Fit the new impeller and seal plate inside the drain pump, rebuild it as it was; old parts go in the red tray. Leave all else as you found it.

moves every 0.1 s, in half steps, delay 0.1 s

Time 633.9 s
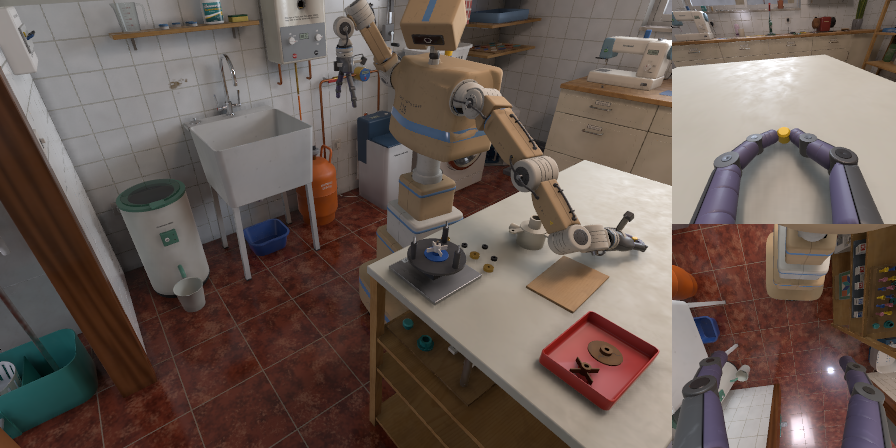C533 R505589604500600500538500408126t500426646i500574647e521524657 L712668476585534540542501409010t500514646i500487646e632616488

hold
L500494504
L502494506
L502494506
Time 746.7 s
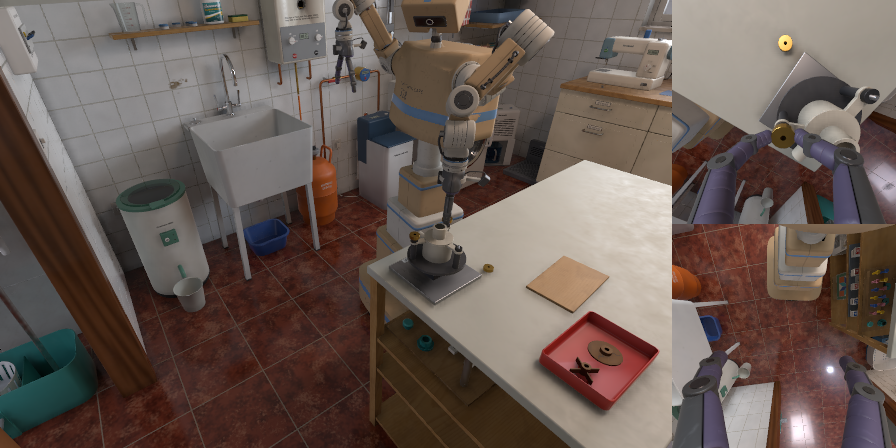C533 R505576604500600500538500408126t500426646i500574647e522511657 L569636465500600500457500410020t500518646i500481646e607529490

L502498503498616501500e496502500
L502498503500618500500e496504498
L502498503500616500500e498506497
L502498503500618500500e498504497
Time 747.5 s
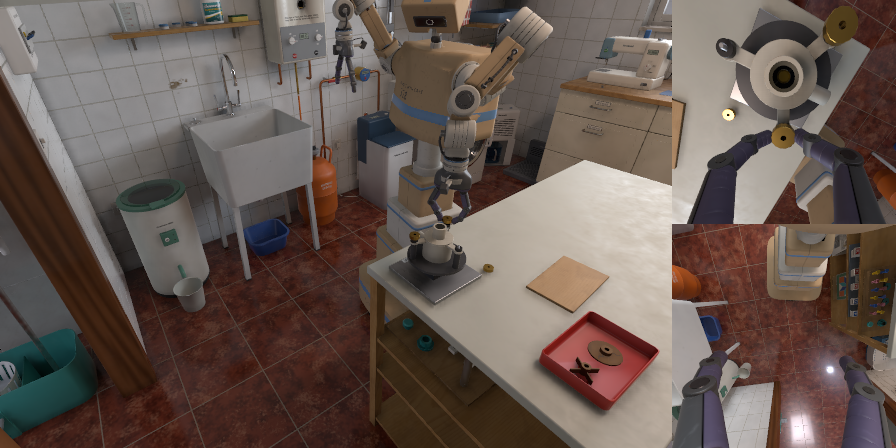C533 R505576604500600500538500408126t500426646i500574647e522511657 L569636466499600500418500558020t500518646i500481646e607529491

L504498502500592500500
L504498502500568500500
L501498502500538500500
hold
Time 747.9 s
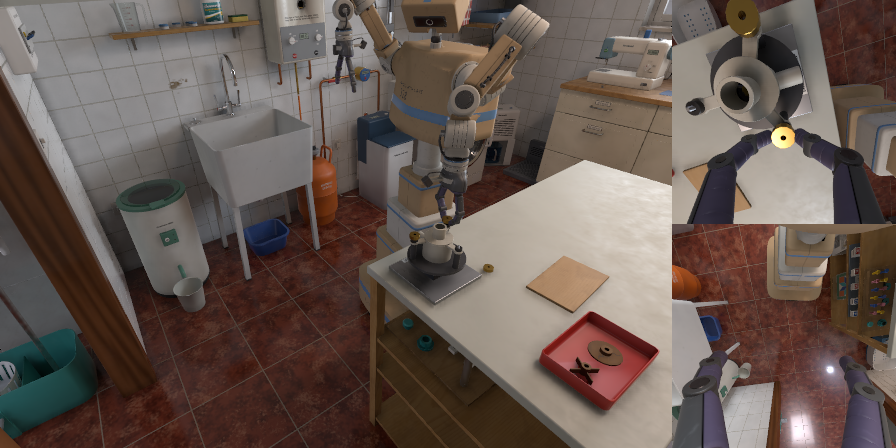C533 R505576604500600500538500408126t500426646i500574647e522511657 L569636466500600500473500596020t500518646i500481646e605527492

hold
L502498503498500501500t500490497i500514496
L501498502498496501500t500497499i500505499
L501498502500476500500t500501500i500499500
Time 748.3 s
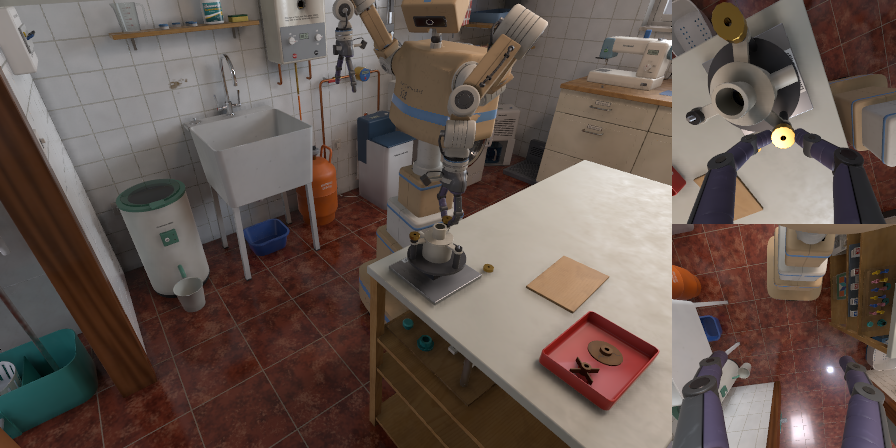C533 R505576604500600500538500408126t500426646i500574647e522511657 L569636466500600500479500598020t500518646i500481646e605527492

L501498502500452500500t500503500i500497500
L501498502500420500500t500504500i500496500
L500498500500398500500
L501496502500386500500i500499500
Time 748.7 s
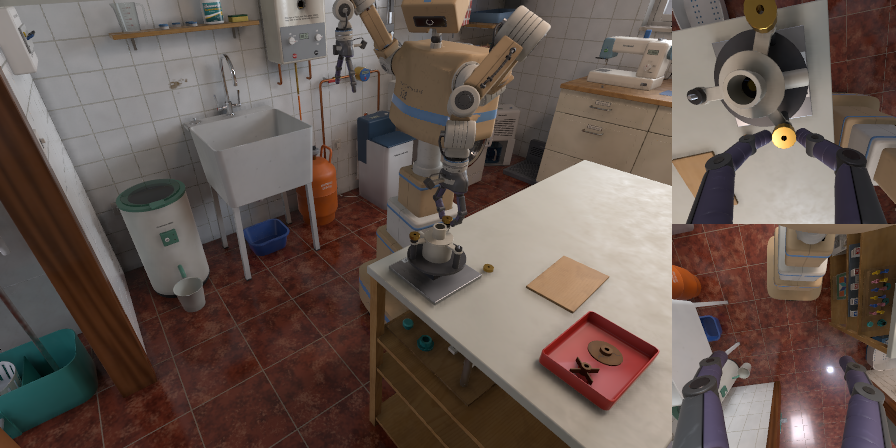C533 R505576604500600500538500408126t500426646i500574647e522511657 L569636465500600500448500585027t500522646i500478646e606528491

L500496504498384501500t500501500
L500496504498386501500t500502500i500499500
L502496503500384500500
L501496502500384500500
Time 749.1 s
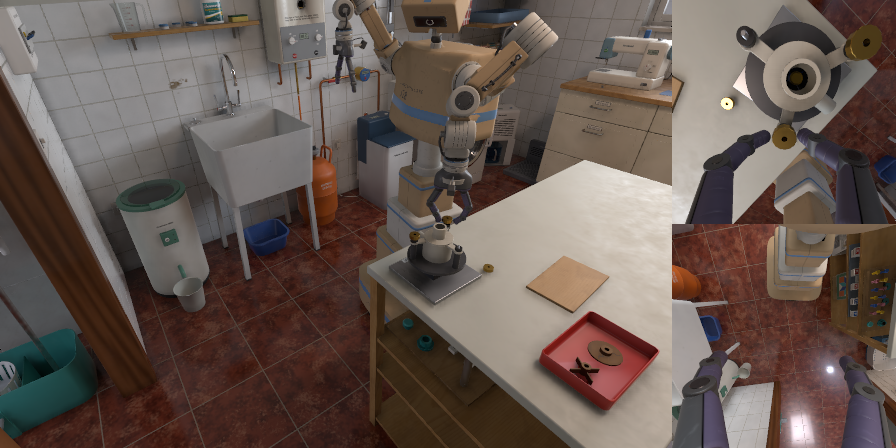C533 R505576604500600500538500408126t500426646i500574647e522511657 L569636465500600500402500519031t500524646i500477646e610532488

L501496502500386500500
L502496503500384500500
L502496503500386500500
L500496504500384500500
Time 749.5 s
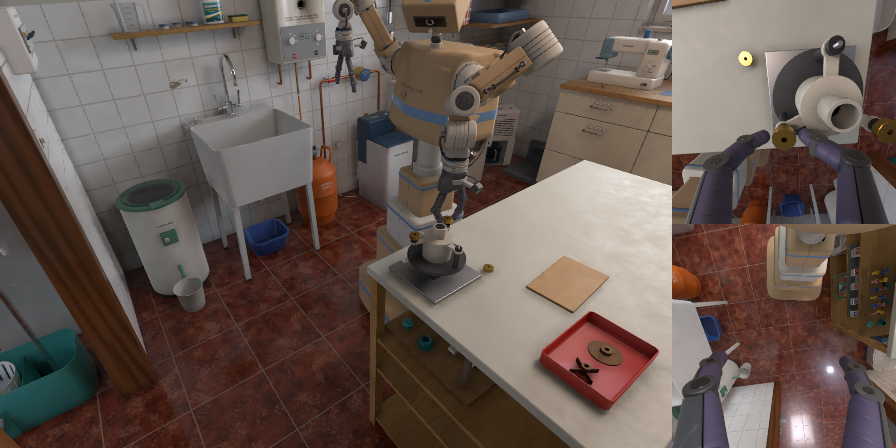C533 R505576604500600500538500408126t500426646i500574647e522511657 L569636465500600500415500447032t500525646i500476646e613536486

L499496503500386500500
L501496502500386500500
L502498503500384500500
L502498503500386500500
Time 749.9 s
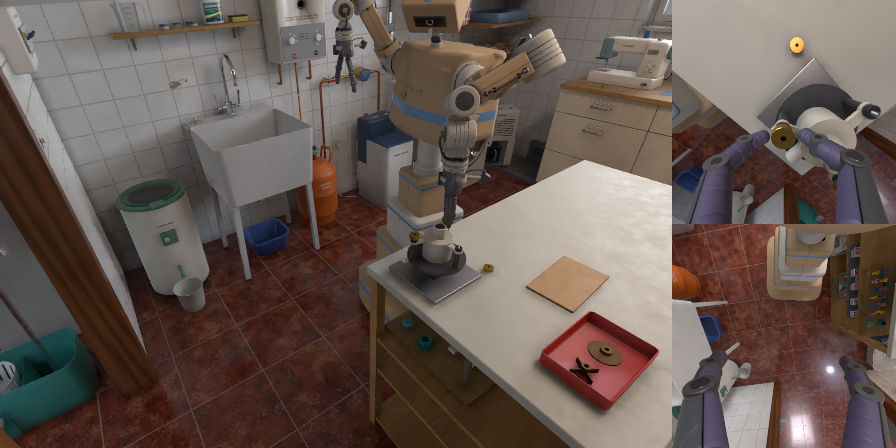C533 R505576604500600500538500408126t500426646i500574647e522511657 L569636465500600500494500400033t500525646i500476646e615540484

L502496503500386500500
L502496503500386500500
L502496503500386500500
L502496503500386500500
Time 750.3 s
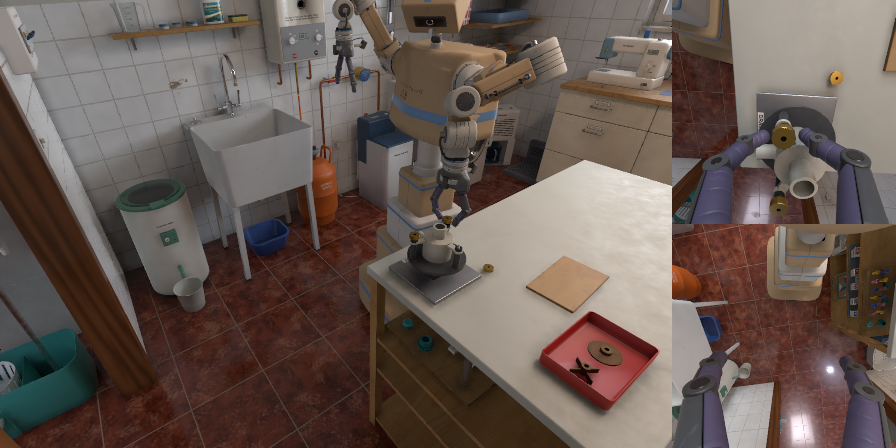C533 R505576604500600500538500408126t500426646i500574647e522511657 L569636465500600500563500422033t500525646i500476646e616543483

L502496503500386500500
L501496502498384501500
L501496502500382500500e497502499
L502496503500384500500
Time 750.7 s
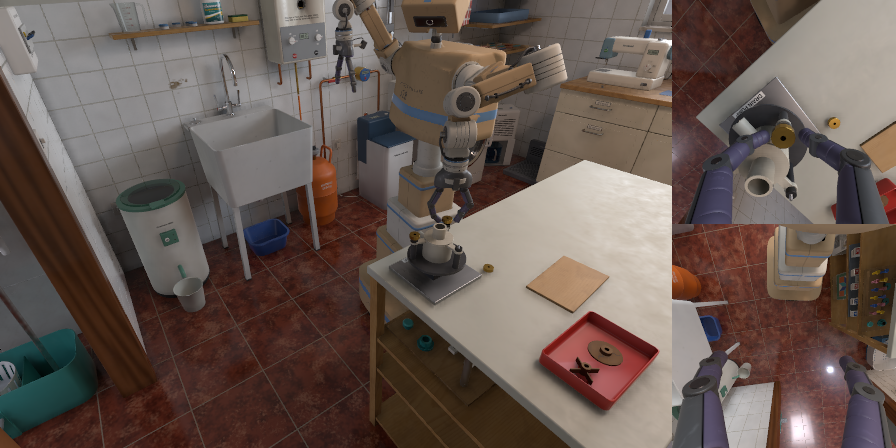C533 R505576604500600500538500408126t500426646i500574647e522511657 L569636465500600500600500506033t500525646i500476646e617546482

L500496504500390500500
L502498503500410500500
L501496502498432501500
L502496503498466501500
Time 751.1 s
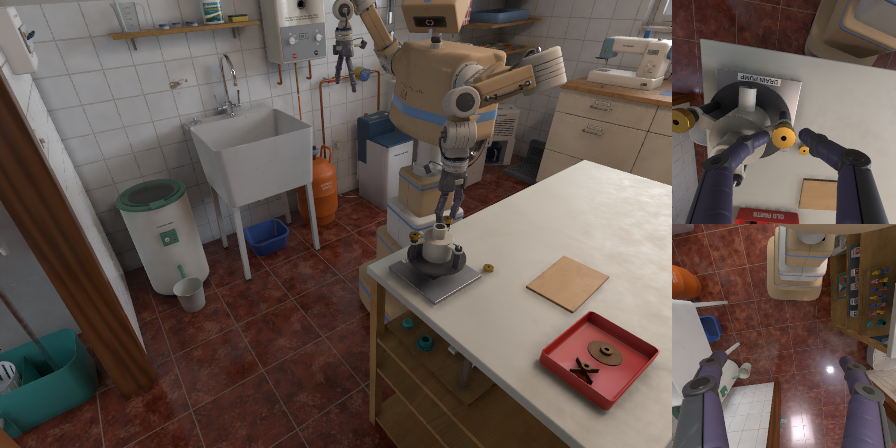C533 R505576604500600500538500408126t500426646i500574647e522511657 L569636465500600500566500575033t500525646i500476646e617547481

L502496503500490500500i500498501
hold
hold
hold
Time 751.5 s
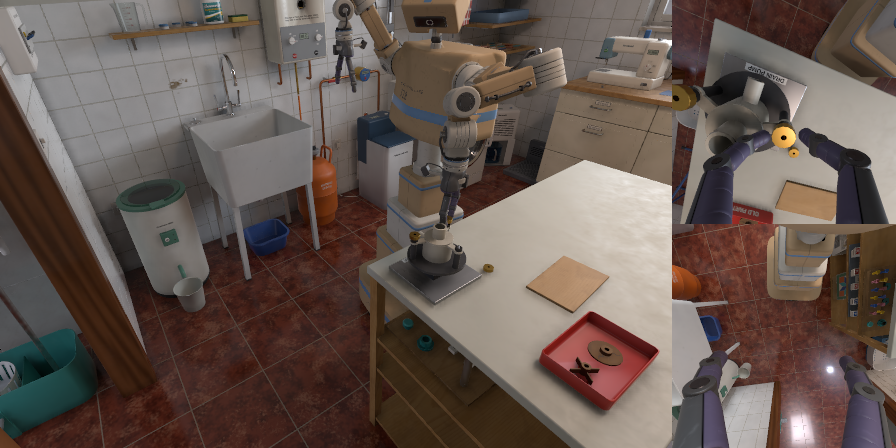C533 R505576604500600500538500408126t500426646i500574647e522511657 L569636465500600500554500584032t500525646i500476647e617547481

hold
hold
L500498504
Li500498500
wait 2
Lt500495500i500505500
hold
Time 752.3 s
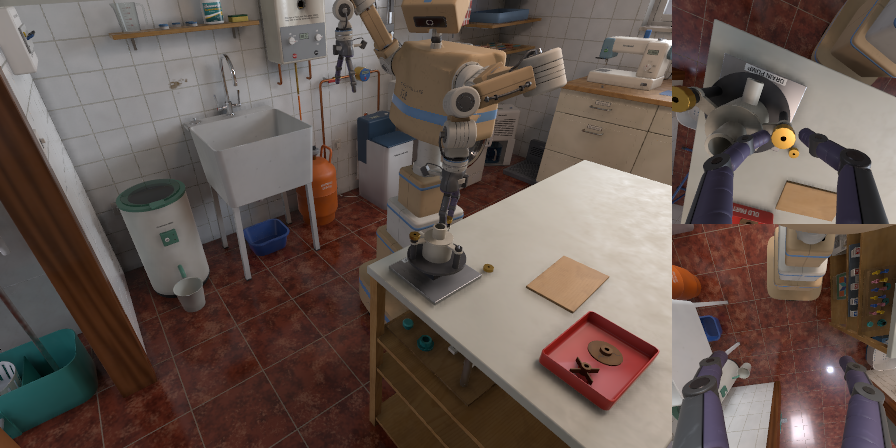C533 R505576604500600500538500408126t500426646i500574647e522511657 L569636466500600500554500584033t500525646i500476647e617547481

Lt500495500i500505500
L502496503500502500500t500495500i500505500
L502496503500522500500t500499500i500502500
L504496502500548500500t500495498i500509497
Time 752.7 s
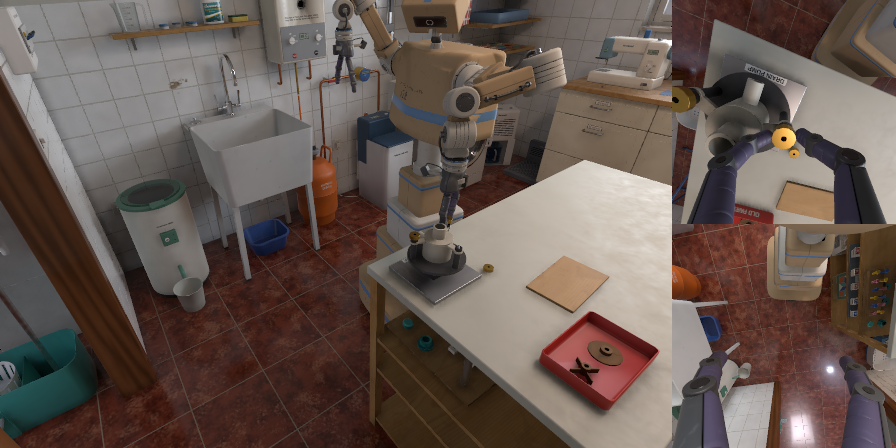C533 R505576604500600500538500408126t500426646i500574647e522511657 L569636466500600500555500584023t500520646i500480647e617547481

L502496503500578500500t500490496i500516494
L502496503501602502500t500487495i500521491
L502496503500612500500i500520492
L500496504498616501500i500520492
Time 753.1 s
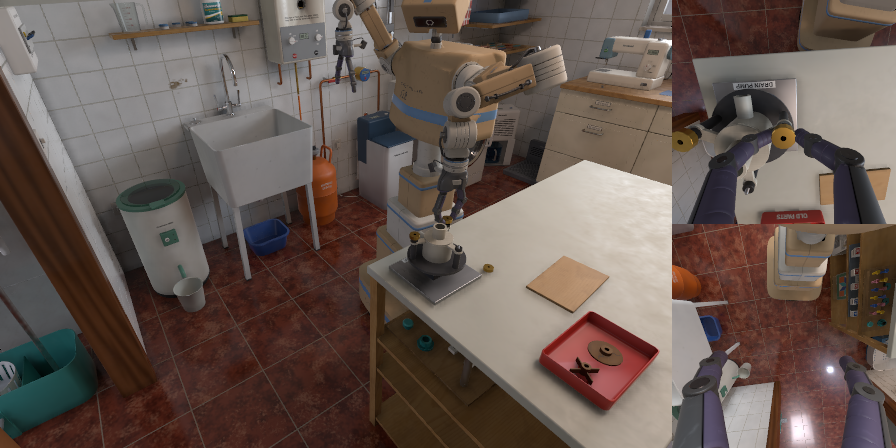C533 R505576604500600500538500408126t500426646i500574647e522511657 L569636465500600500584500554021t500519646i500481647e617546482

L500496504500614500500
L502496503500614500500
L502496503500616500500
L502496503500616500500
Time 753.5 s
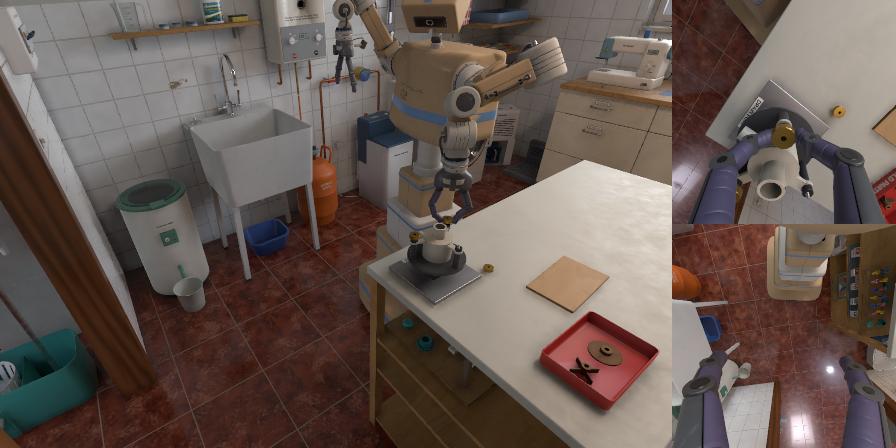C533 R505576604500600500538500408126t500426646i500574647e522511657 L569636465500600500593500463020t500518646i500481646e616543483

L502496503500616500500
L503496505498614501500
L503496505498614501500
L502496503499616498500
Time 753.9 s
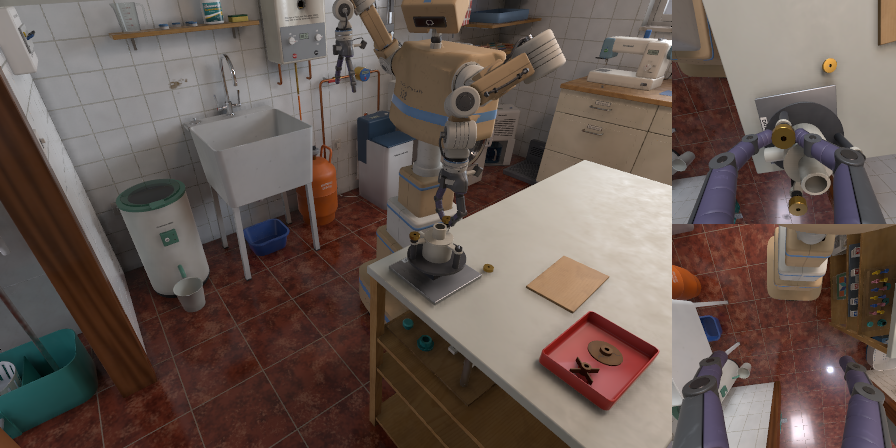C533 R505576604500600500538500408126t500426646i500574647e522511657 L569636465500600500534500406020t500519646i500482646e615539485

L502496503499616498500
L502496503500612500500
L504496502500616500500
L504496502498614501500
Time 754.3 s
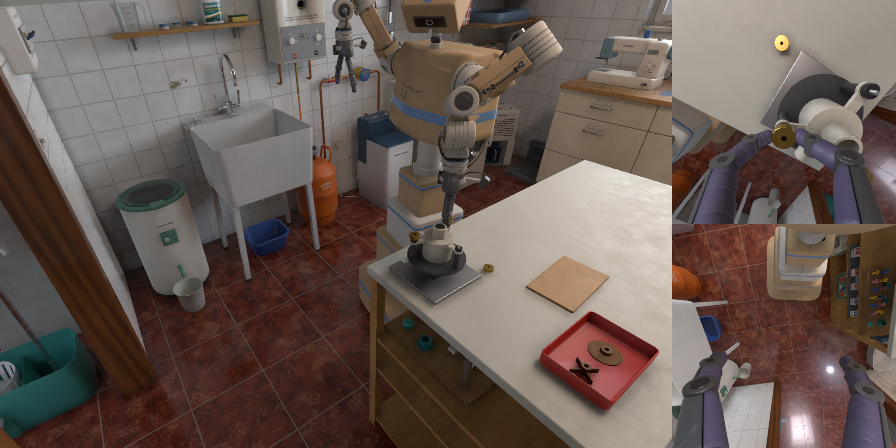C533 R505576604500600500538500408126t500426646i500574647e522511657 L569636465500600500461500408020t500519646i500482646e612535487

L504496502498614501500
L504496502500616500500
L502496503500616500500
L501496502500614500500
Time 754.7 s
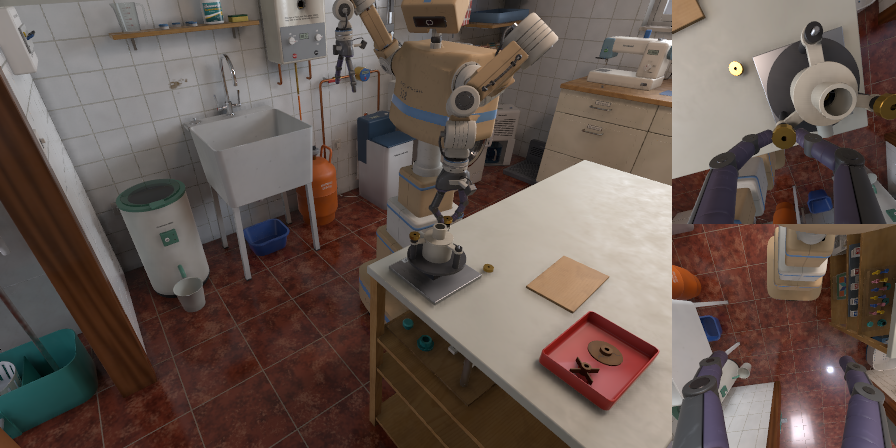C533 R505576604500600500538500408126t500426646i500574647e522511657 L569636466500600500405500468020t500519646i500482646e609531489

L501496502498614501500e484492505
L502496503498616501500e491498501
L501496502498616501500e498504497
L501496502500610500500
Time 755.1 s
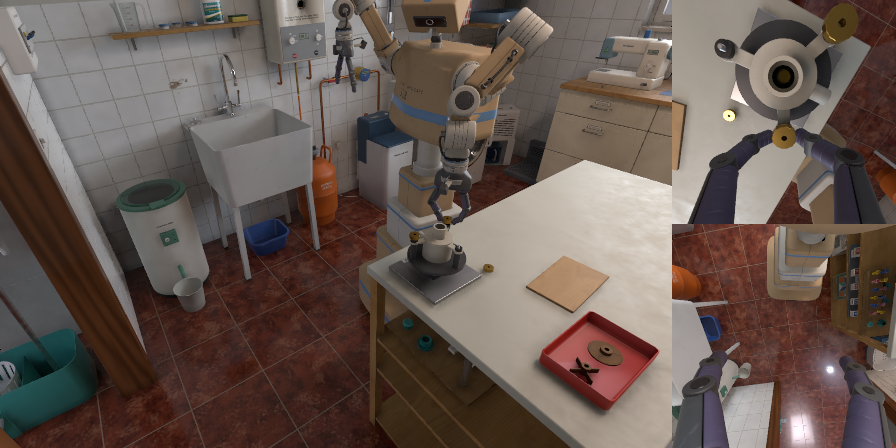C533 R505576604500600500538500408126t500426646i500574647e522511657 L569636466500600500419500559020t500519646i500482646e607529490

L502496503500588500500
L502496503500566500500
L502496503500536500500
hold
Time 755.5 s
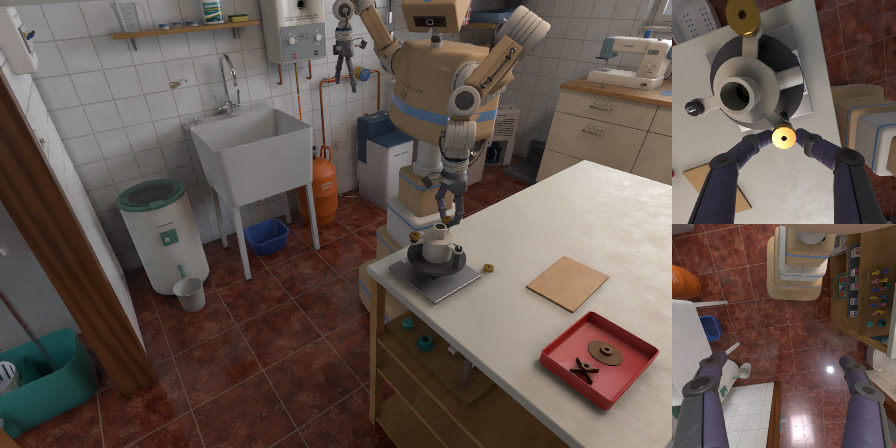C533 R505576604500600500538500408126t500426646i500574647e522511657 L569636465500600500473500596020t500519646i500482646e605528491

hold
L502496503498500501500t500490497i500514495
L502496503498498501500t500497499i500505499
L502496503500478500500t500501500i500499500
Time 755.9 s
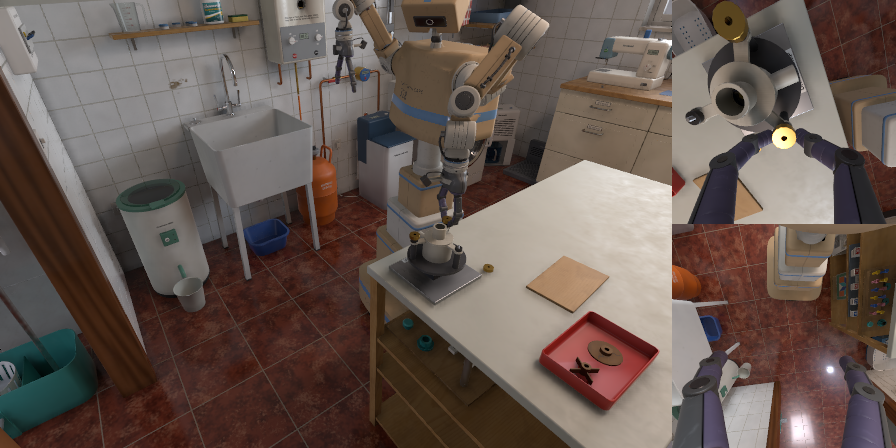C533 R505576604500600500538500408126t500426646i500574647e522511657 L569636465500600500478500598020t500519646i500482646e605527492

L501496502500452500500t500503500i500497500
L499498503500422500500t500505500i500495500
L501498502500398500500t500505500i500495500
L502496503500386500500t500503500
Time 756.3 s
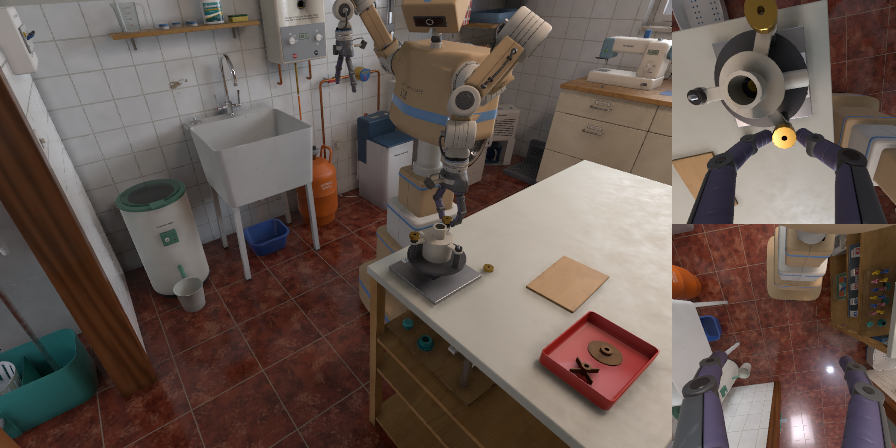C533 R505576604500600500538500408126t500426646i500574647e522511657 L569636465500600500448500585027t500522646i500479647e607529491

L502496503500384500500
L502496503500384500500
L499496503500384500500
L499496503500386500500
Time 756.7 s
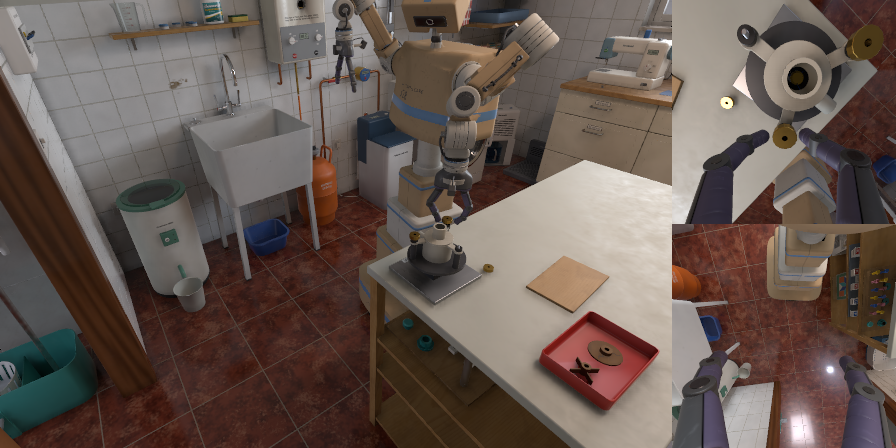C533 R505576604500600500538500408126t500426646i500574647e522511657 L569636466500600500402500517034t500525646i500475647e610532488

L502498503500384500500
L502496503500386500500
L502496503500386500500
L502496503500386500500
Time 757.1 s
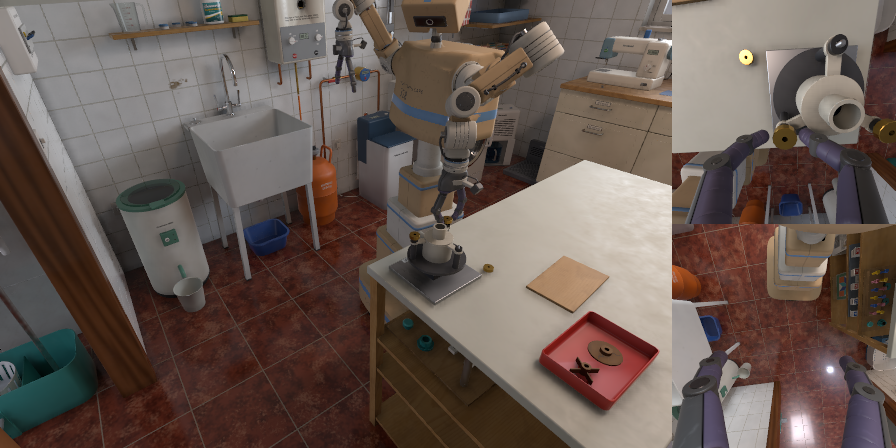C533 R505576604500600500538500408126t500426646i500574647e522511657 L569636466500600500422500438034t500525646i500475647e613536486

L501498502500386500500
L501498502500384500500
L502496503500386500500
L502496503500386500500
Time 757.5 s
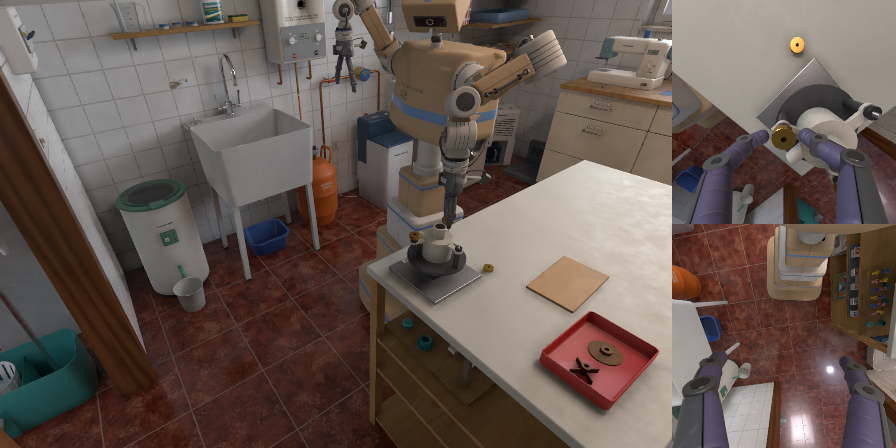C533 R505576604500600500538500408126t500426646i500574647e522511657 L569636465500600500494500400034t500525646i500475647e615540484

L502496503500386500500
L502496503500384500500
L500496504501384502500
L500498504501384502500
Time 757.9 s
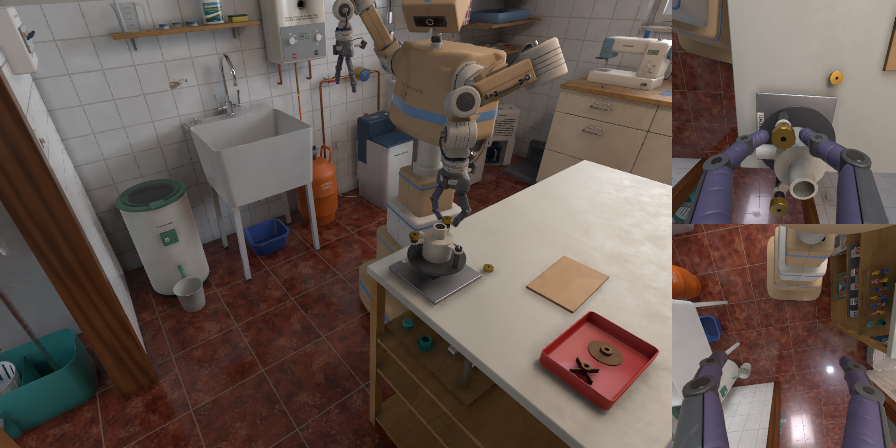C533 R505576604500600500538500408126t500426646i500574647e522511657 L569636465500600499571500429034t500525646i500475647e617543483

L502498503500384500500
L501496502500384500500
L501496502500386500500
L502496503500386500500
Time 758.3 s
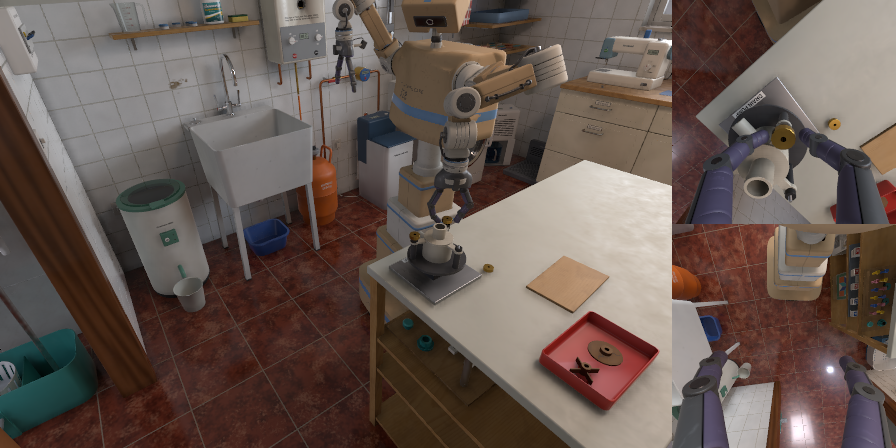C533 R505576604500600500538500408126t500426646i500574647e522511657 L569636466500600500600500496034t500525646i500475647e617546482

L502496503500388500500e494494502
L502496503501410502500
L499496503501434502500
L501496502500464500500
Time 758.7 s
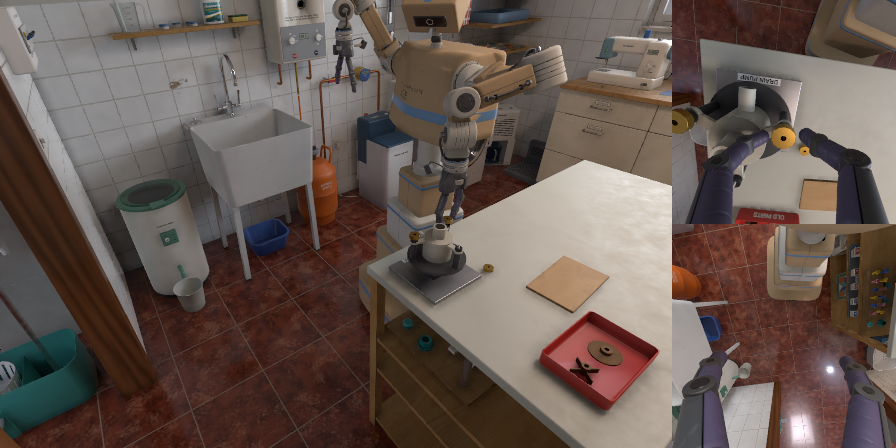C533 R505576604500600500538500408126t500426646i500574647e522511657 L569636466500600500567500574034t500525646i500475647e617546481

hold
Li500499500
hold
Lt500498500i500502500
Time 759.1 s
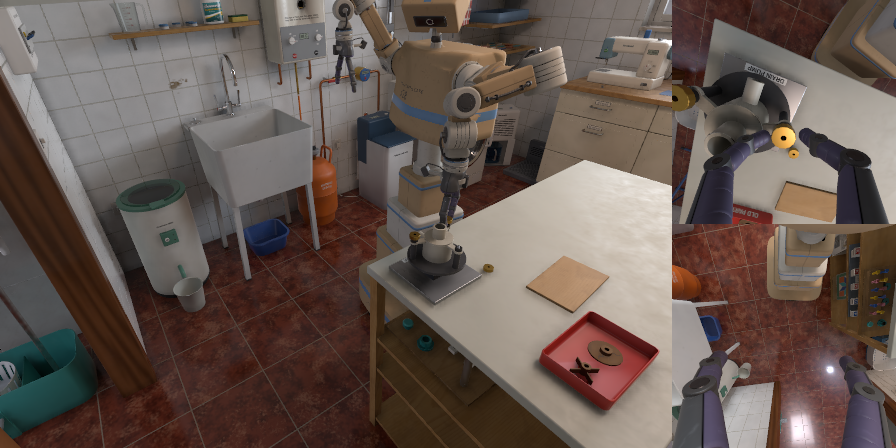C533 R505576604500600500538500408126t500426646i500574647e522511657 L569636465500600500554500584032t500525646i500476647e617547481

Lt500495500i500505500
Lt500495500
Lt500495500i500505500
Lt500495500i500505500
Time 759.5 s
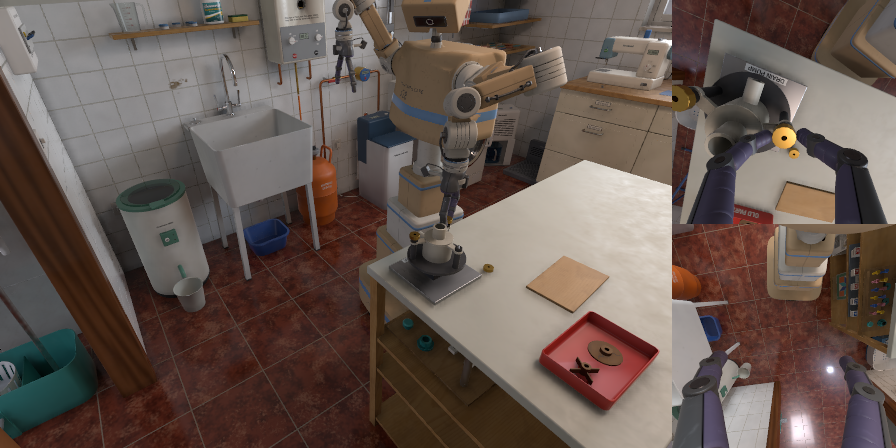C533 R505576604500600500538500408126t500426646i500574647e522511657 L569636465500600500554500584025t500521646i500480647e617547481

L502496503500516500500t500497499i500505498
L502498503500540500500t500492497i500512495
L502498503498570501500t500488495i500519492
L500496504498596501500t500488495i500519492
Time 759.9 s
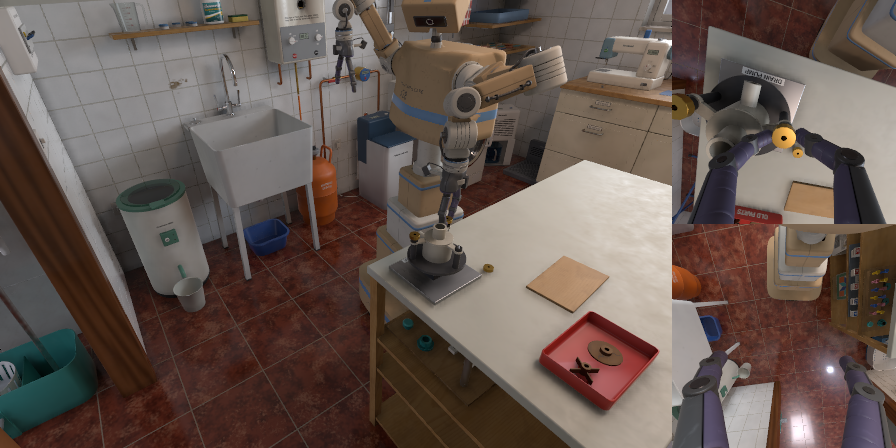C533 R505576604500600500538500408126t500426646i500574647e522511657 L569636465500600500565500576022t500520646i500481647e617546481

L502496503500610500500t500487495i500520492
L502496503500614500500
L500496504500616500500
L502496503499614498500
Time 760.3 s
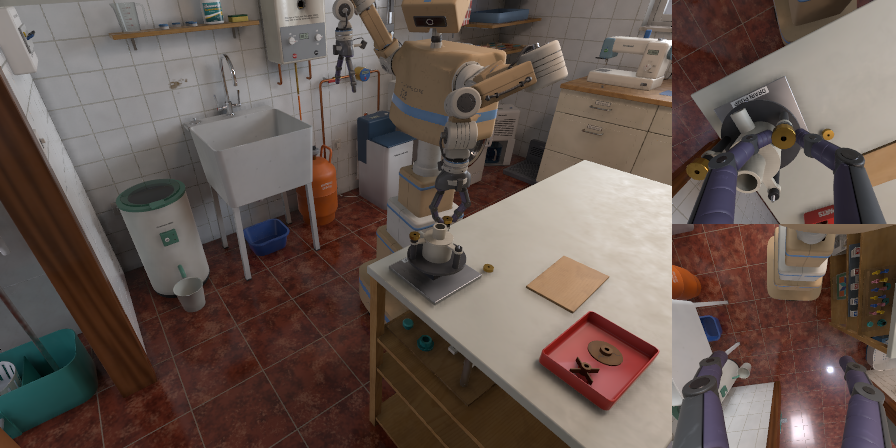C533 R505576604500600500538500408126t500426646i500574647e522511657 L569636465499600500600501510020t500519646i500481646e617544482

L502496503499614498500
L502496503500614500500
L502496503500616500500
L502496503498616501500
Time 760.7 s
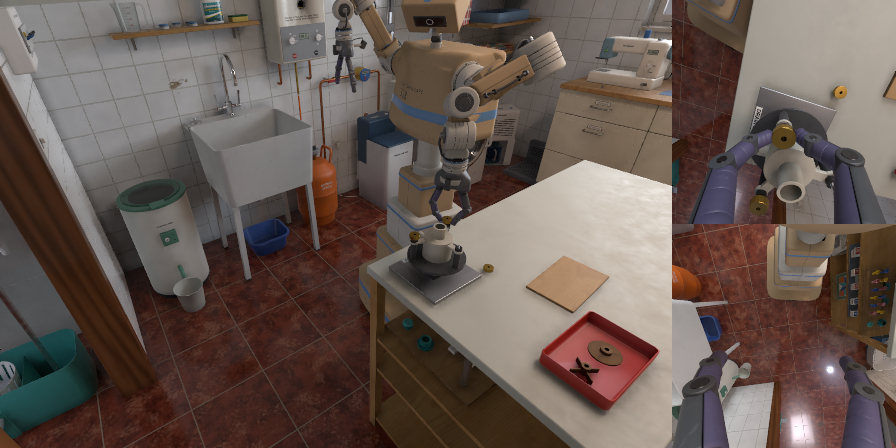C533 R505576604500600500538500408126t500426646i500574647e522511657 L569636465500600500580500440020t500519646i500482646e615540484

L502496503498614501500e484478512
L502496503500614500500
L502496503500616500500
L502496503500614500500
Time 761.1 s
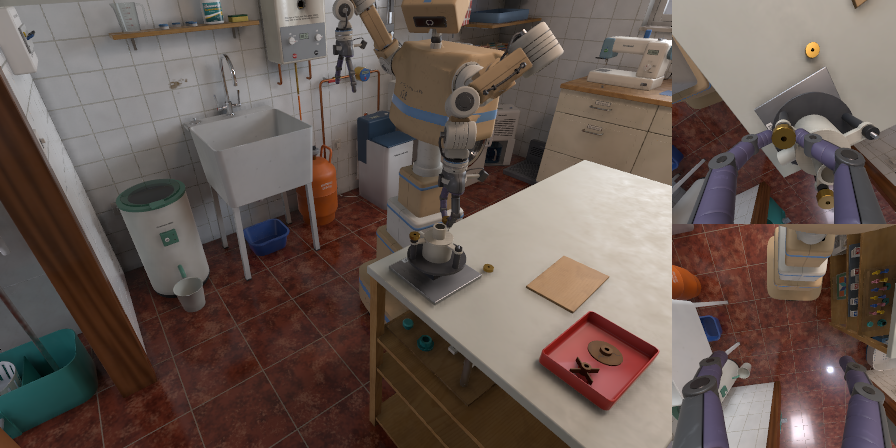C533 R505576604500600500538500408126t500426646i500574647e522511657 L569636465500600500498500400020t500519646i500482646e612535486

L502496503498616501500
L504496502498616501500
L504496502498614501500
L502496503499616498500
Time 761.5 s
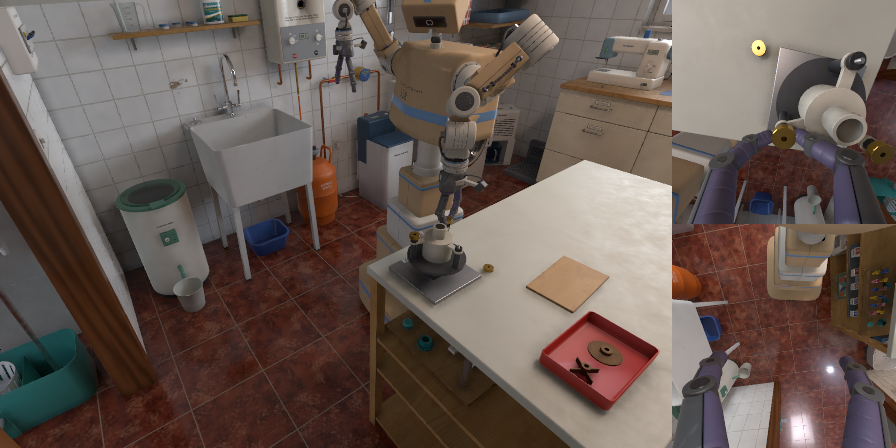C533 R505576604500600500538500408126t500426646i500574647e522511657 L569636466499600500424500435020t500519646i500482646e610532489

L502496503499614498500
L501496502500614500500e489496502
L501496502498614501500e499502498
L502496503498616501500e499502498
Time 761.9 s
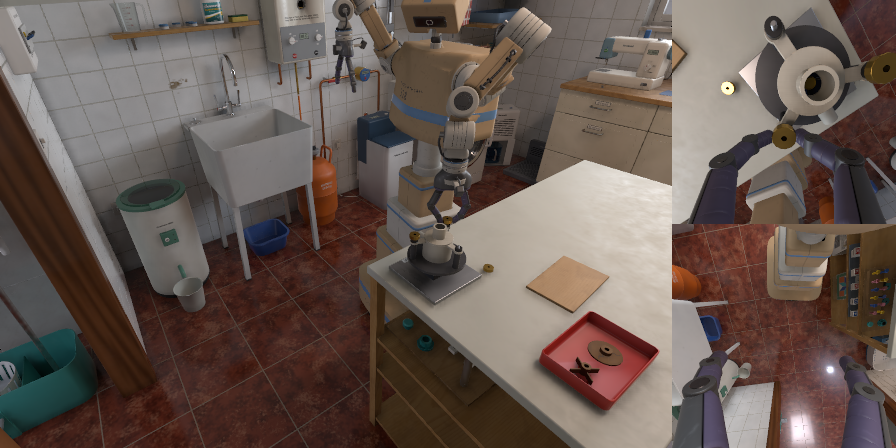C533 R505576604500600500538500408126t500426646i500574647e522511657 L569636466500600500401500513020t500519646i500482646e606529490

L502496503500614500500e496500500
L501496502500614500500e494502499
L501496502500596500500
L502496503500574500500
